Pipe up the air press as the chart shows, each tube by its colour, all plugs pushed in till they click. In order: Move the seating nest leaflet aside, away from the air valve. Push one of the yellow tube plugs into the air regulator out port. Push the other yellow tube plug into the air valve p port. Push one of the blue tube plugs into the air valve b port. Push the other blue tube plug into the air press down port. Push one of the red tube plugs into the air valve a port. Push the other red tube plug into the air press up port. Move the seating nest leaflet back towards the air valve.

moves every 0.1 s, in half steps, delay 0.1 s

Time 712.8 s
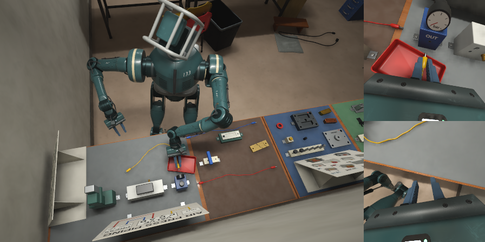C563 R420796372531587460421500438032e376745463 L509797320515571431402500479012e556707357

hold
hold
L498500500
hold
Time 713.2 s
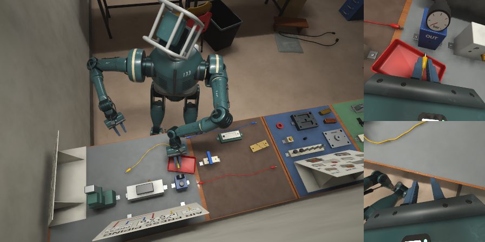C563 R420796372531587460421500438032e376745463 L508797320515571431402500479012e556707357

hold
hold
L500498484
L502498470500498500500
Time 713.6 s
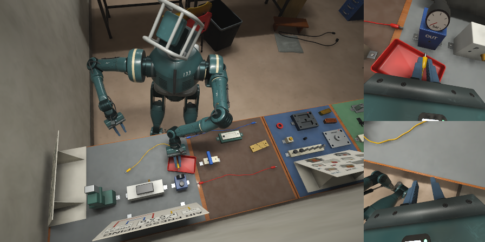C563 R420796372531587460421500438032e376745463 L508797319515571431402500479012e556707357

L502498464e508510500
L502500468e514524498
L504498476e514520498
Re500500500 L504498482498500500500
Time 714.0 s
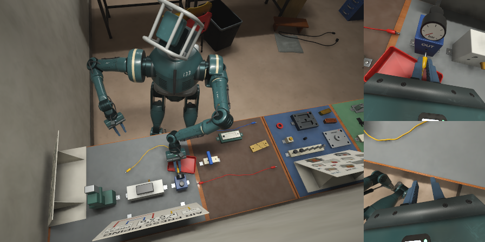C563 R420796371531587461421500438032e376745463 L509796312516571431403500477012e558710357

L504502486
L504498484
L504496488
hold
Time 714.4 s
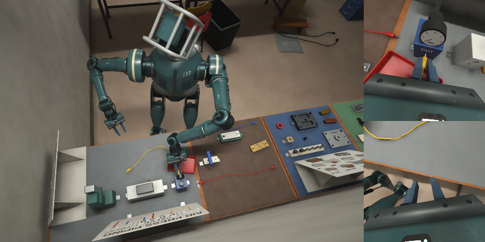C563 R420796372531586460421500438032e376745463 L509797310516571432403500478012e560711357

hold
L504498482
L506498474
L506498470
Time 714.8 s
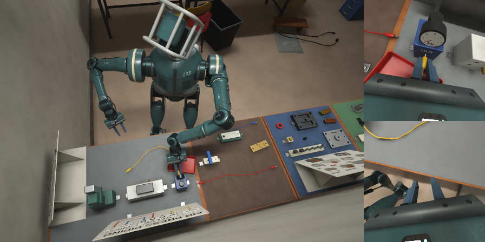C563 R420796372531586460421500438032e376745463 L510797309516572432403500478012e560711357

L508498468
L508498466e498498500
L508498466e496496500
hold
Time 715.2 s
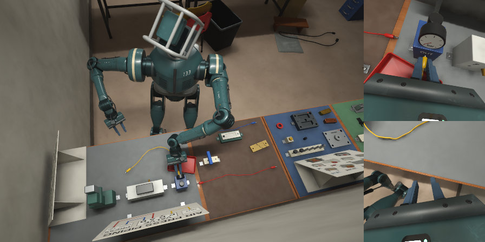C563 R420796372531586460421500438032e376745463 L510797309516573433403500478012e560711357

hold
hold
L510498456
L512498448
L512498448
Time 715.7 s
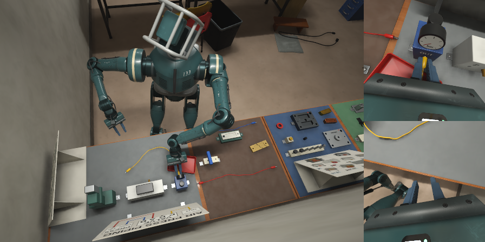C563 R420796372531586460421500438032e376745463 L510797308516573433403501477012e559711357

L512496452
hold
hold
L508496466
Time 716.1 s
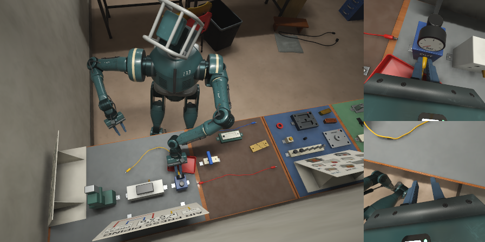C563 R420796372531586460421500438032e376745463 L510797307516574434403501478012e560711357

L504496480
L502496492
L500496502
L498496504
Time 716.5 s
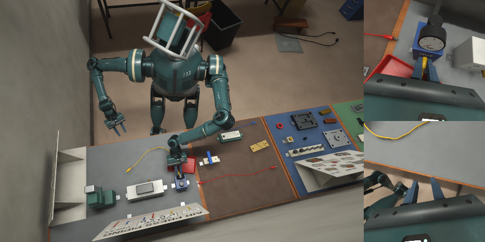C563 R420796371531587460421500438032e376745463 L510797307515572432402500478012e560711357

hold
hold
L498496502498500500513
L498492502
L494478516500502498500
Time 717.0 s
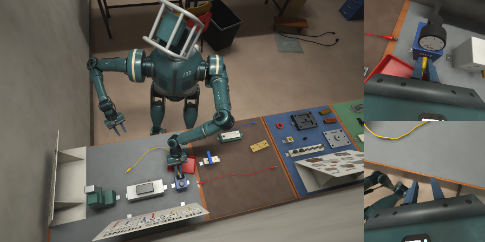C563 R420796371531587461421500438032e376745463 L510797307515571431403500478014e560712357

L488466528500506498500
L468462532500518500500e496466502
L450466530502528500508e492464504
L434476523502534500500e484478502
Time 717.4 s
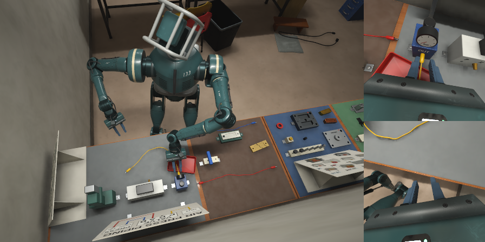C563 R420796372531587461421500438032e376745463 L505789313509571430401500487029e559704357

L426486517502536500500e478486502
L424488513502536500500
L424492511502534500500
L422494509502534500500
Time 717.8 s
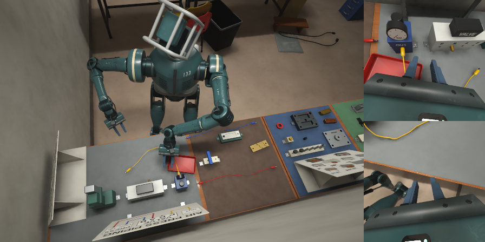C563 R420796372531587460421500438032e376745463 L491786317493572431401501510033e556702358

L424498511502534500500e468498502
L424496511502536500500
L424496511502536500500
L424498511502534500500
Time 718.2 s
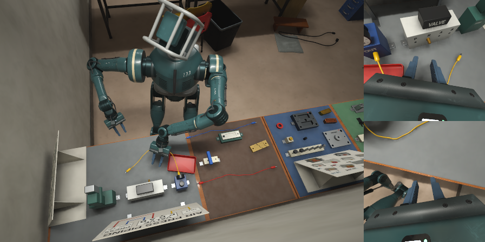C563 R420796372531587460421500438032e376745463 L474785319476573436407501536033e549702358

L424500509502534500500e464504504
L424500509502536500500e460500506
L424500509500536500500e466514504
L422506507500534500500e472536502
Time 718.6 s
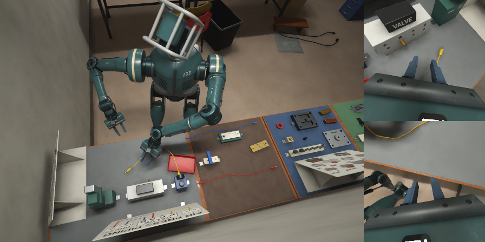C563 R420796372531587461421500438032e376745463 L457785321460574445419500559033e542703359

L424514505502530500500e474554502
L440526496502518500500e476566502
L462534488e476562506
L482524492500502500500
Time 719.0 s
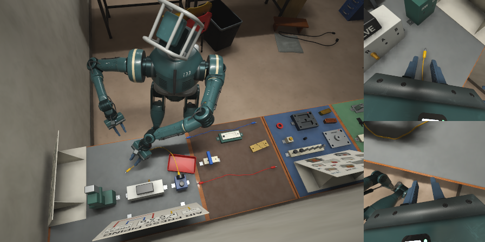C563 R420796371531586460421500438032e376745463 L442788322450574455433500574033e535714360

hold
L500502500
hold
L498504498
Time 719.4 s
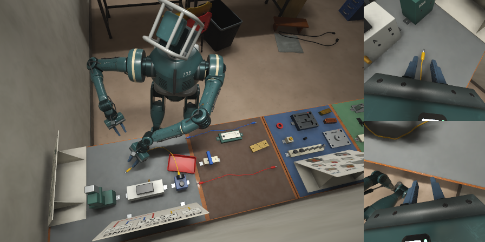C563 R420796372531587460421500438032e376745463 L439791321450574456434500575033e533718361

L490522492500498500500
L482546482500496500500e476558514
L476558478498494500500e468576522
L476560478498494502494e466574530
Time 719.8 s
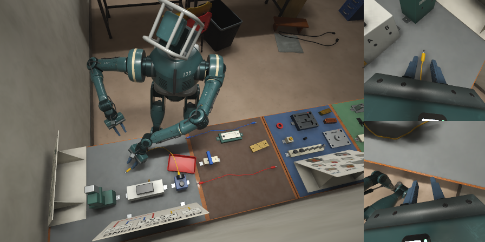C563 R420796372531587460421500438032e376745463 L437796319451574455433500574033e530724362

L480546482500496502500e466556528
L488532488
L494516494
hold
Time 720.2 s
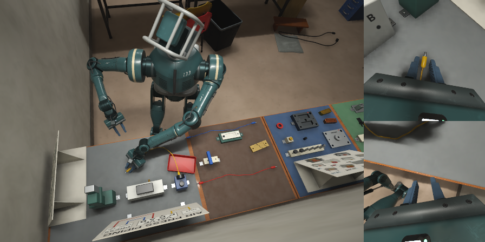C563 R420796372531587460421500438032e376745463 L433806315452574454430500572027e524736368

hold
L500506498
hold
hold
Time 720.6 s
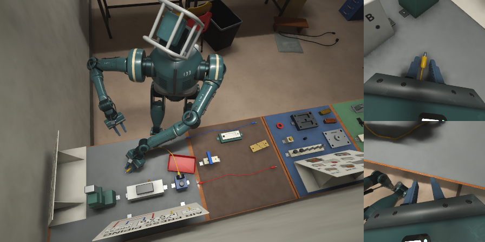C563 R420796372531586460421500438032e376745463 L433806315452574453430500572027e523736368

L498504496
L498504496500500500474
hold
L498502500
hold
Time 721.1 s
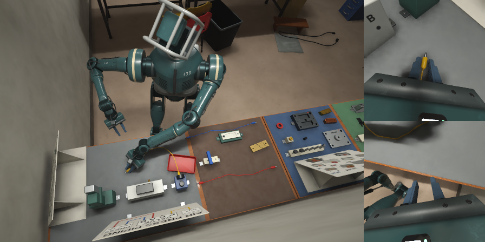C563 R420796372531587460421500438032e376745463 L433806315452574453430500572015e523736368

hold
hold
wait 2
L500478500500496500500
L506454500500490500500
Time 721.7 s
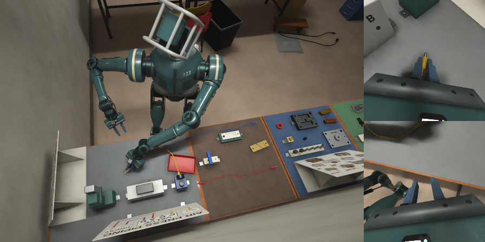C563 R420796371531587460421500438032e376745463 L433805315452574452430500571012e523735368

L528446498500472500500
L550454498500456500500
L564466496500448500500
L574480497500446500500
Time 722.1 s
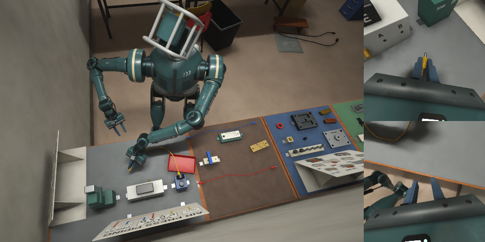C563 R420796372531586460421500438032e376745463 L440796314464574443415500553012e527729364

L580490499500444500500
L580496499500444500500e514490494
L580498499500446498500
L582500499500448498500
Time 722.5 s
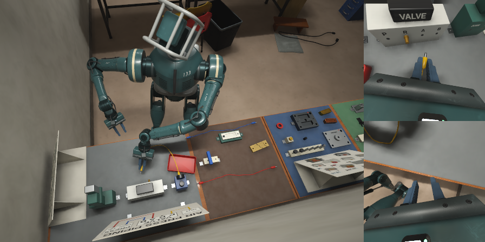C563 R420796372531586460421500438032e376745463 L460793314494574433400500509012e533726361

L582504497500450500500
L578508489500456500500
L556514478500474498500
L530518470
